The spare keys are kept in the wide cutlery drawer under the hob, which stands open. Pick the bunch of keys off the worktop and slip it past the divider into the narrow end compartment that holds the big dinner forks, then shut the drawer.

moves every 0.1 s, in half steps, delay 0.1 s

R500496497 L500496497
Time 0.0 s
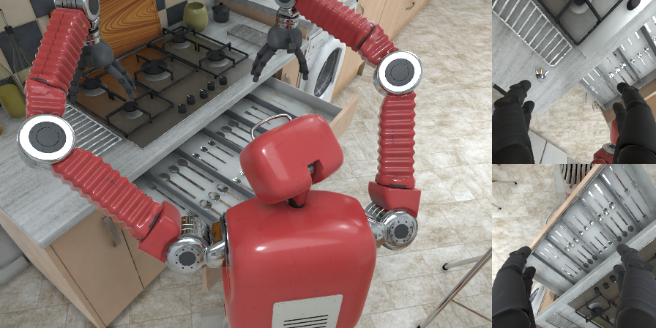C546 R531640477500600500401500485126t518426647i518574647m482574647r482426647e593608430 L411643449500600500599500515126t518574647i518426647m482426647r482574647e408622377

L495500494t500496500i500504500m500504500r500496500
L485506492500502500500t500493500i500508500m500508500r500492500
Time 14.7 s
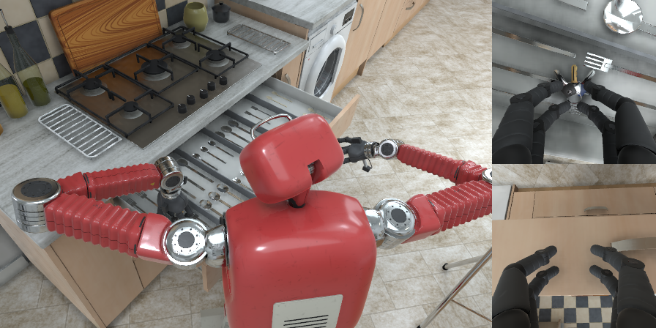C546 R595734494434557549440500420051t518467647i518533646m482533646r482467646e679675402 L453749419500600500593500463035t519525647i518474646m482482646r482519646e389668373

Lt500507500r500512500
Li500497500
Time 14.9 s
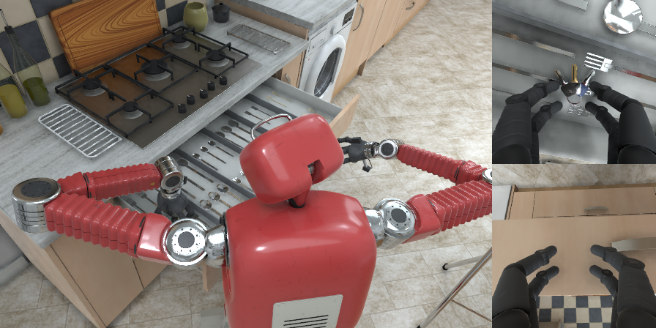C546 R595734494434557549440500420051t518467647i518533646m482533646r482467646e679675402 L453749419500600500593500463051t519534647i518467647m482468647r482532647e389668373

hold
L500494500
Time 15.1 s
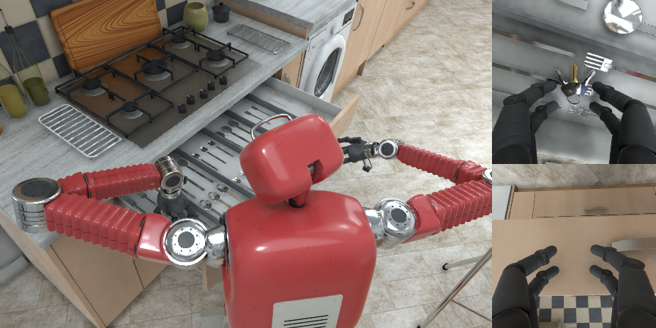C546 R595734494434557549440500420051t518467647i518533646m482533646r482467646e679675402 L453749419500600500593500463054t519535647i518465647m482466647r482534647e389668373

L502484499
L500468497
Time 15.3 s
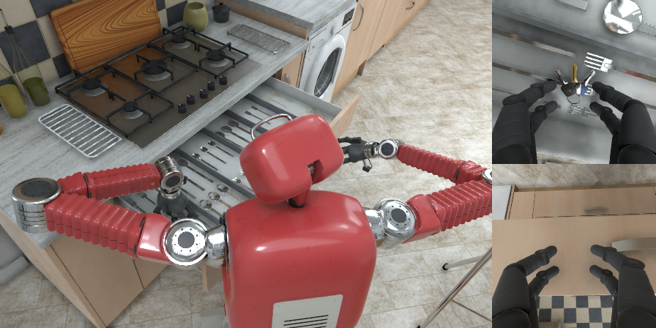C546 R595734494434557549440500420051t518467647i518533646m482533646r482467646e679675402 L453748419500600500593500463054t519535647i518465647m482465647r482535647e389668373

L499444498
L500422500
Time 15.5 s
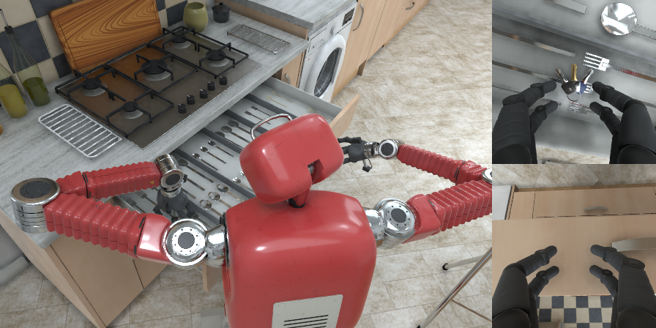C546 R595734494434557549440500420051t518467647i518533646m482533646r482467646e679675402 L453744419500600500593500463054t519535647i518465647m482465647r482535647e389667371

L502402499
L500392497e504468489
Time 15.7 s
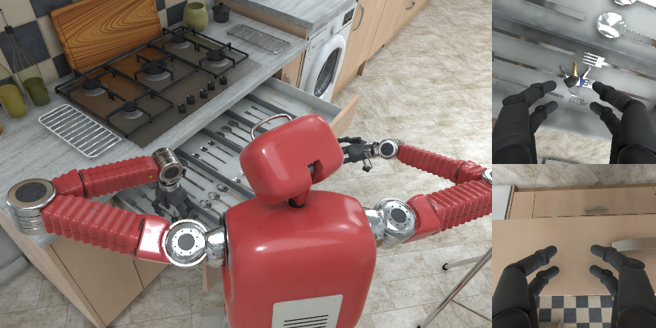C546 R595734494434557549440500420051t518467647i518533646m482533646r482467646e679675402 L453737419500600500593500463054t519535647i518465647m482465647r482535647e389666370

L499388498e506458492
L500392500e506464498
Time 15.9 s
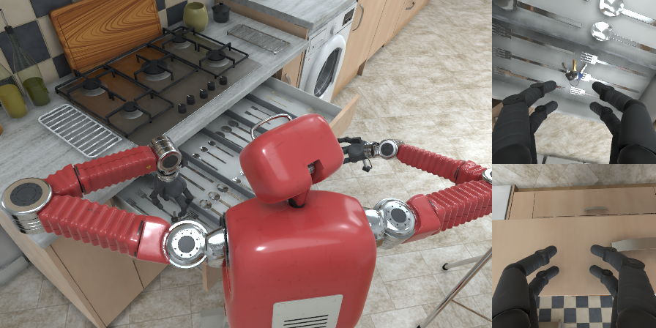C546 R595734494434557549440500420051t518467647i518533646m482533646r482467646e679675402 L453722419500600500593500463054t519535647i518465647m482465647r482535647e389660368

L500406500e507470502
L502426499e504476502
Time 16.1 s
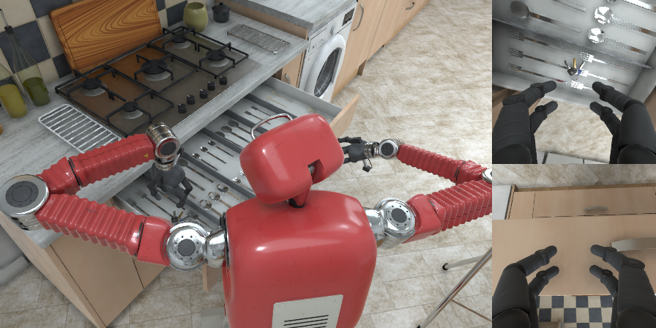C546 R595735494434557549440500420051t518467647i518533646m482533646r482467646e679675402 L453711419500600500593500463054t519535647i518465647m482465647r482535647e390657367

L500446500e505478503
L500466500
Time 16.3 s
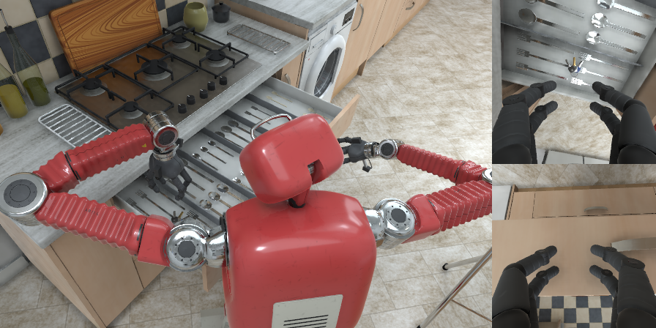C546 R595734494434557549440500420051t518467647i518533646m482533646r482467646e679676402 L453705419500600500593500463054t519535647i518465647m482465647r482535647e390656368

L500484500
hold
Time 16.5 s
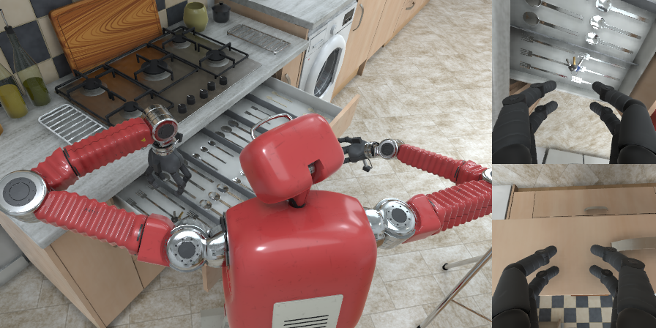C546 R595734494434557549440500420051t518467647i518533646m482533646r482467646e679675402 L453701419500600500593500463054t519535647i518465647m482465647r482535647e391654368

L500498497
L500498497
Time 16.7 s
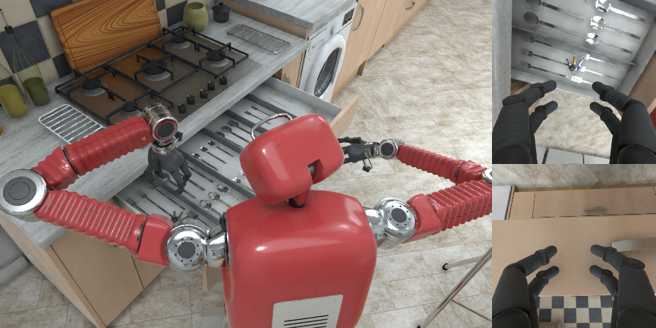C546 R595735494434557549440500420051t518467647i518533646m482533646r482467646e679675402 L453701419500600500593500463054t519535647i518465647m482465647r482535647e391654368

hold
hold
R491496505
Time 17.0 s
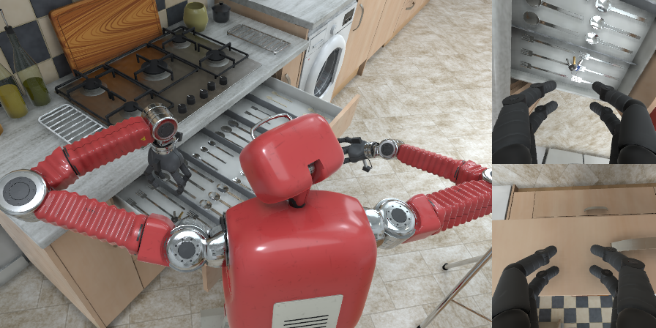C546 R595734494434557549440500420051t518467647i518533646m482533646r482467646e679675402 L453701419500600500593500463054t519535647i518465647m482465647r482535647e391654368

R480496514
R465498524
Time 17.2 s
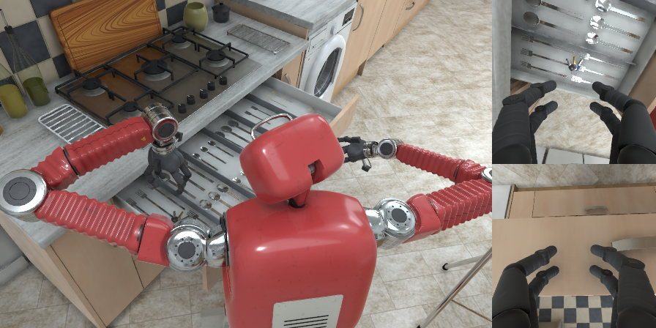C546 R592734496434557549440500420051t518467647i518533646m482533646r482467646e678675404 L453701419500600500593500463054t519535647i518465647m482465647r482535647e391654368

R455498533
R439498546
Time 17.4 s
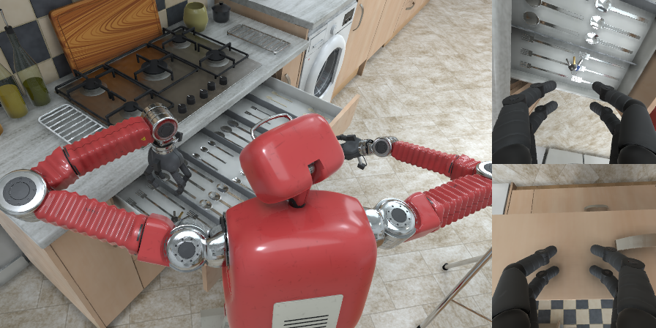C546 R588735499434557549440500420051t518467647i518533646m482533646r482467646e676674410 L453701419500600500593500463054t519535647i518465647m482465647r482535647e391654368

R420496560m500500501
R414496565r500500501
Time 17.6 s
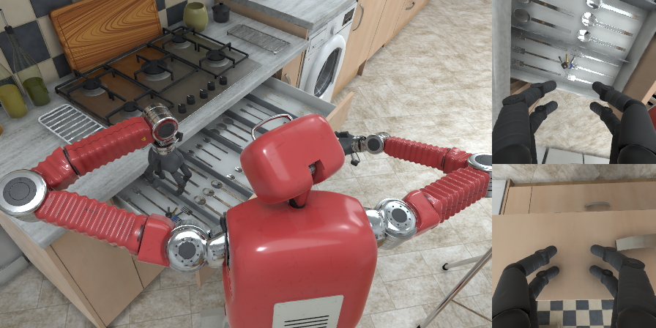C546 R583735503434557549440500420051t518467647i518533646m482533646r482467646e674673414 L453701419500600500593500463054t519535647i518465647m482465647r482535647e391654368

R414496565
R418498564
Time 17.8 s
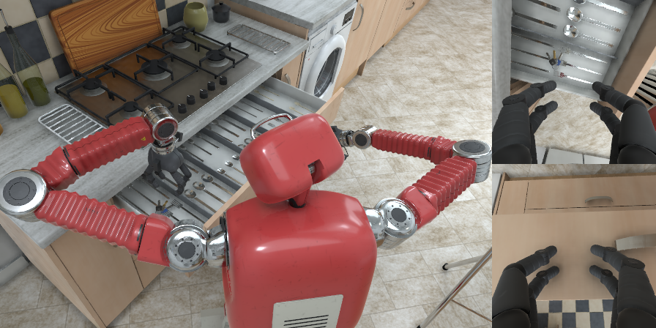C546 R573735510434557549440500420051t518467647i518533646m482533646r482467646e667671424 L453701419500600500593500463054t519535647i518465647m482465647r482535647e391654368

R418498564m500500502
R415498564m500500501
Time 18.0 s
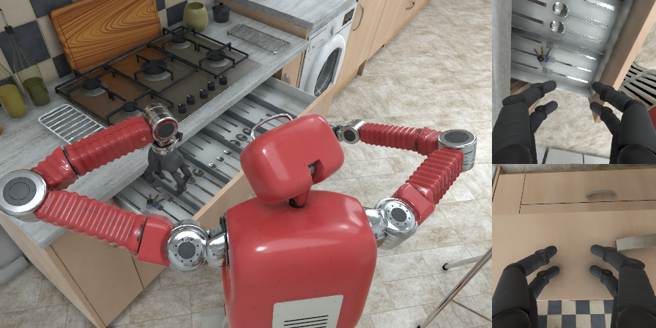C546 R562735518434557549440500420051t518467647i518533646m482533646r482468647e656669437 L453701419500600500593500463054t519535647i518465647m482465647r482535647e391654368

R415498564m500500501
R417498565
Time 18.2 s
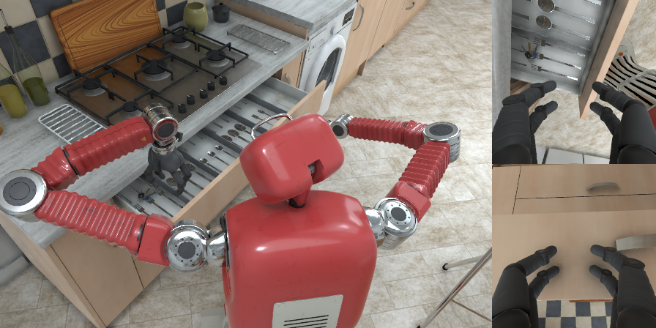C546 R555735523434557549440500420051t518467647i518533646m482533647r482467647e652669441 L453701419500600500593500463054t519535647i518465647m482465647r482535647e391654368

R417498565
R417498565r500499500e409520551
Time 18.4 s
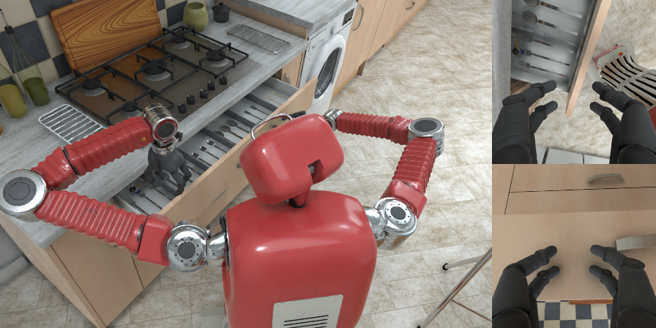C546 R544735532434557549440500420051t518467647i518533646m482533647r482468647e638673450 L453701419500600500593500463054t519535647i518465647m482465647r482535647e391654368

R417498565e407524545
R417498565e402530539
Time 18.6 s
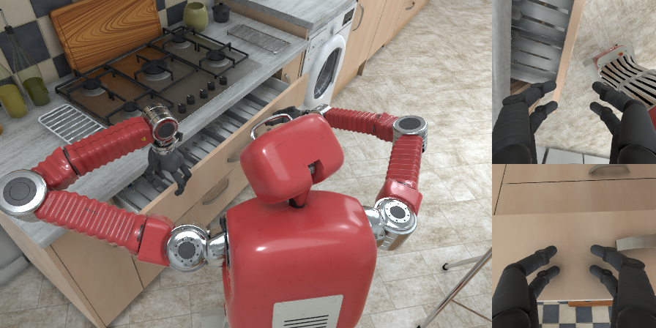C546 R535735539434557549440500420051t518467647i518533646m482534647r482468647e629675454 L453701419500600500593500463054t519535647i518465647m482465647r482535647e391654368

R417498565e394534532
R420498563r500498500
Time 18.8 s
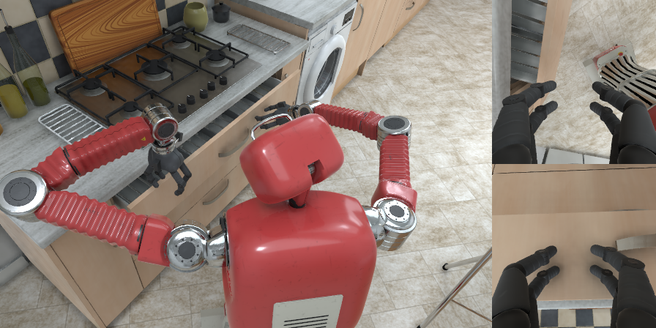C546 R526735546434557548441499420051t518467647i518533646m482534647r482468647e618680458 L453701419500600500593500463054t519535647i518465647m482465647r482535647e391654368

R426498558
R442498543m500498500
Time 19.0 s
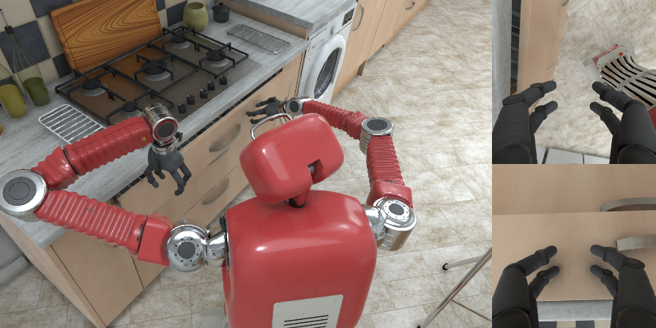C546 R518735552434557548441499419051t518467647i518533646m482535647r482467647e606684460 L453701419500600500593500463054t519535647i518465647m482465647r482535647e391654368

R462498529
R479498518r500501500
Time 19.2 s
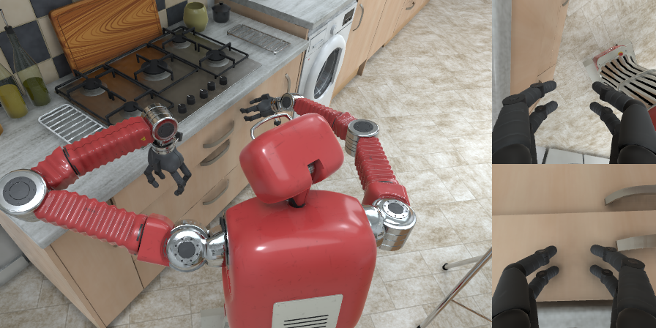C546 R514735554434557549441499420051t518467647i518533646m482534647r482466647e602685460 L453701419500600500593500463054t519535647i518465647m482465647r482535647e391654368

R488498510
R493496504
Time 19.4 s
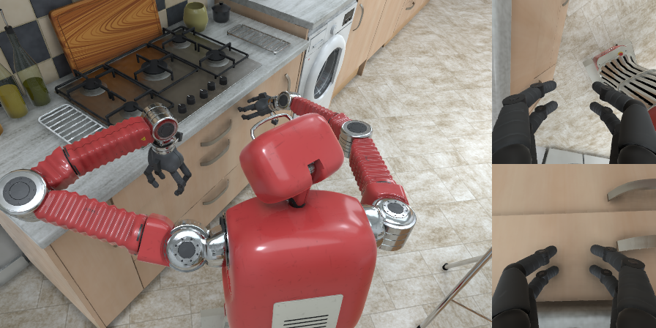C546 R512735556434557549440500420051t518467647i518533646m482533647r482466647e597687460 L453701419500600500593500463054t519535647i518465647m482465647r482535647e391654368

R498496501
hold
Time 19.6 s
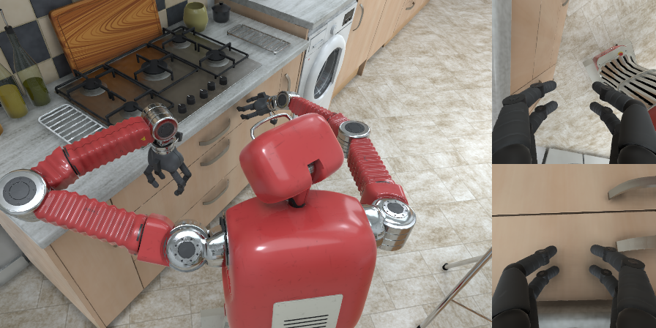C546 R511735557434557549440500420051t518467647i518533646m482533647r482467647e595687460 L453701419500600500593500463054t519535647i518465647m482465647r482535647e391654368

hold
R514496488m500501500r500499500
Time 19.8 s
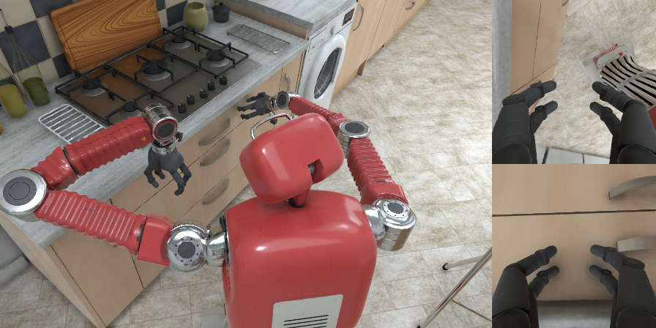C546 R511735557434557549440500420051t518467647i518533646m482533647r482467647e595687460 L453701419500600500593500463054t519535647i518465647m482465647r482535647e391654368

R532494476t500498500i500502500m500502500r500498500
R553484463e585464499
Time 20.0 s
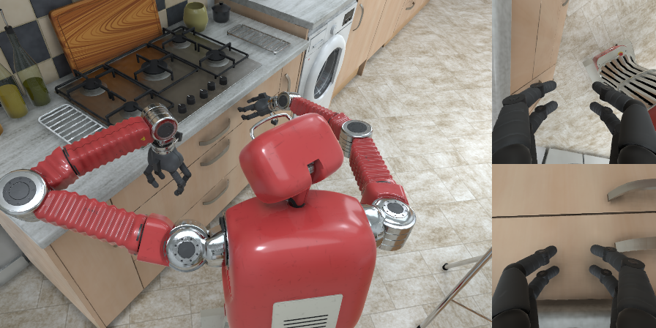C546 R515735554435557550440500420051t518466647i518533646m482533647r482466647e601685460 L453701419500600500593500463054t519535647i518465647m482465647r482535647e391654368

R561476451
R564472449
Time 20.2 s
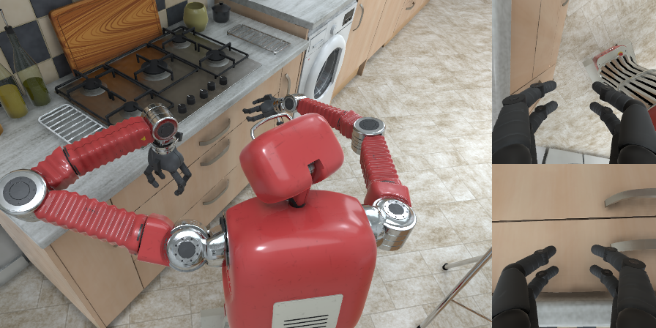C546 R521733550435557550439500420054t518465647i518535646m482534647r482466647e612680459 L453701419500600500593500463054t519535647i518465647m482465647r482535647e391654368

R558476454
R544480465
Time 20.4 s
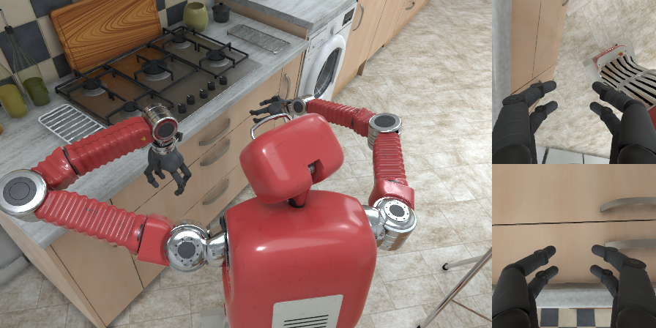C546 R528730545435557550439500420054t518465647i518535646m482534647r482465647e621675457 L453701419500600500593500463054t519535647i518465647m482465647r482535647e391654368

R529486475
R515490487
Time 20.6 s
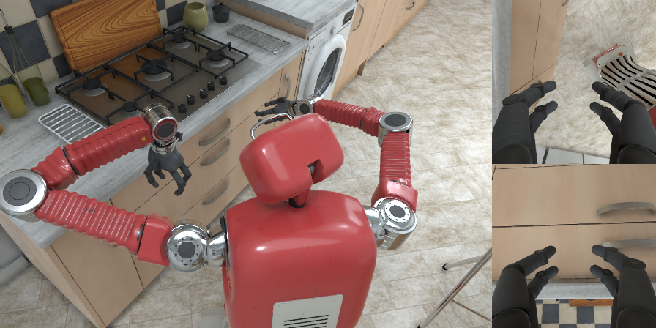C546 R531729542434557550440500420054t518465647i518535646m482534647r482465647e625673456 L453701419500600500593500463054t519535647i518465647m482465647r482535647e391654368

hold
R500496497
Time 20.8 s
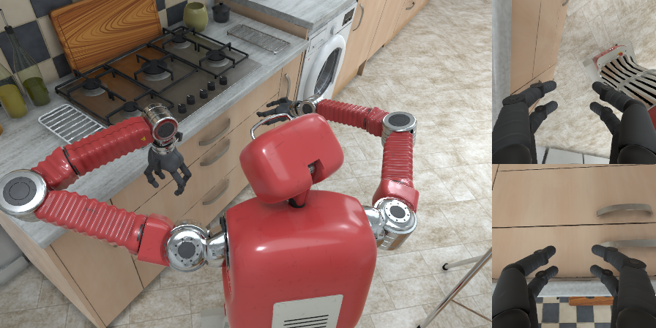C546 R532729542434557550440500420054t518465647i518535646m482534647r482465647e626673455 L453701419500600500593500463054t519535647i518465647m482465647r482535647e391654368

hold
hold
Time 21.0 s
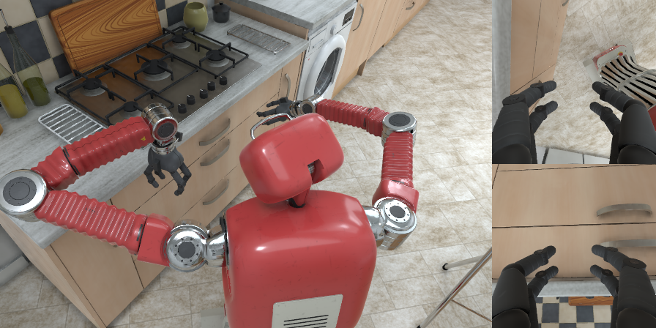C546 R532729541434557549440500420054t518465647i518535646m482534647r482465647e626673455 L453701419500600500593500463054t519535647i518465647m482465647r482535647e391654368

hold
hold
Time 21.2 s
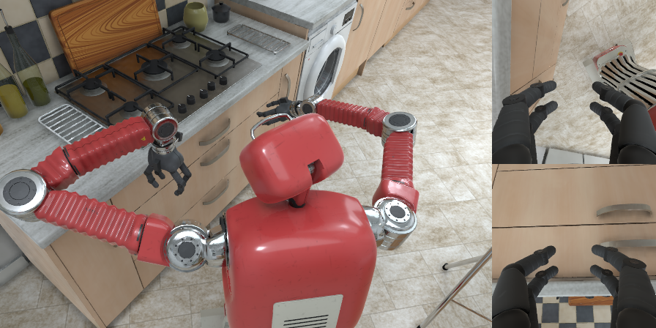C546 R532729541434557549440500420054t518465647i518535646m482534647r482465647e626673455 L453701419500600500593500463054t519535647i518465647m482465647r482535647e391654368

hold
hold
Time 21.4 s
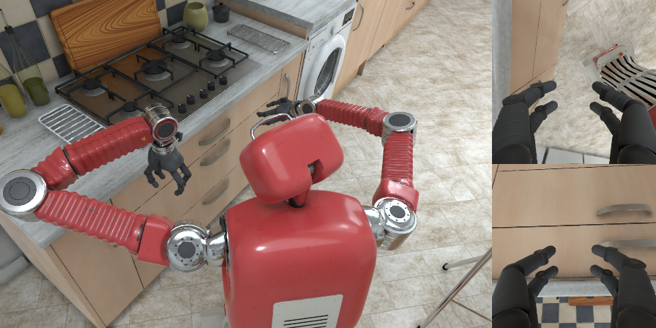C546 R532729541434557549440500420054t518465647i518535646m482534647r482465647e626673455 L453701419500600500593500463054t519535647i518465647m482465647r482535647e391654368

hold
hold
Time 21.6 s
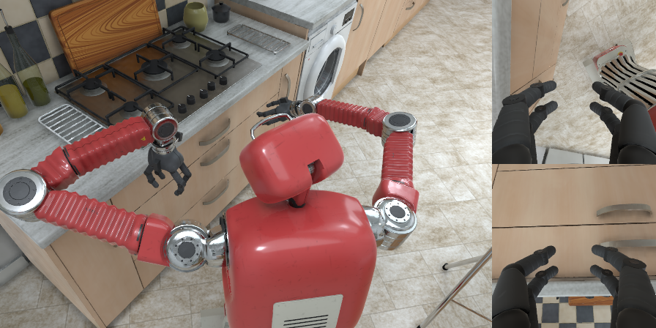C546 R532729541434557549440500420054t518465647i518535646m482534647r482465647e626673455 L453701419500600500593500463054t519535647i518465647m482465647r482535647e391654368

hold
hold
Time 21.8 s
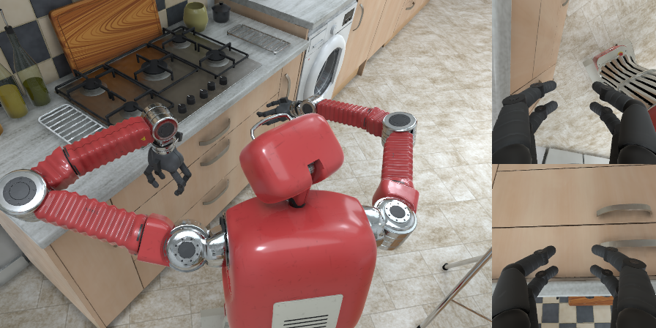C546 R532729541434557549440500420054t518465647i518535646m482534647r482465647e626673455 L453701419500600500593500463054t519535647i518465647m482465647r482535647e391654368

hold
hold
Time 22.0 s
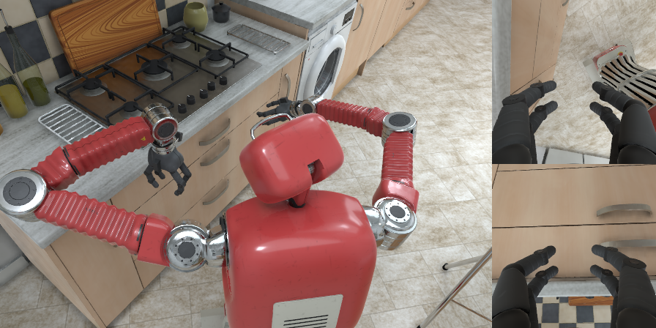C546 R532729541434557549440500420054t518465647i518535646m482534647r482465647e626673455 L453701419500600500593500463054t519535647i518465647m482465647r482535647e391654368

hold
hold
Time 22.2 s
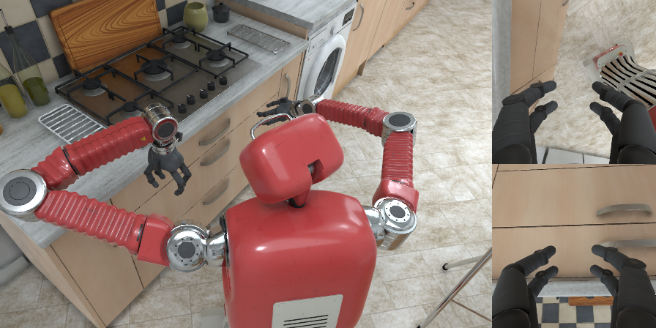C546 R532729541434557549440500420054t518465647i518535646m482534647r482465647e626673455 L453701419500600500593500463054t519535647i518465647m482465647r482535647e391654368

done
